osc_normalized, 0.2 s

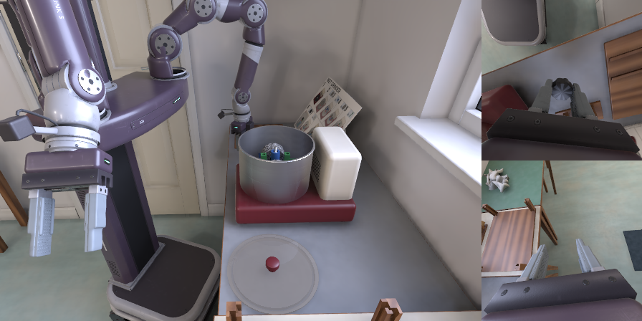R 311 -462 350, 30 -63 -71, -90 -44 0, 56. L 270 326 69, 2 1 -100, 17 98 1, 37. Base. Camera 613 -611 628, -30 79 -53, 94 34 -2

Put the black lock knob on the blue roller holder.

[0.000, 0.000, 0.000, 0.000, 0.000, 0.000, -0.18, 0.027, -0.037, 0.284, 0.000, 0.000, 0.000, 1.00, 0.000, 0.000, 0.000]
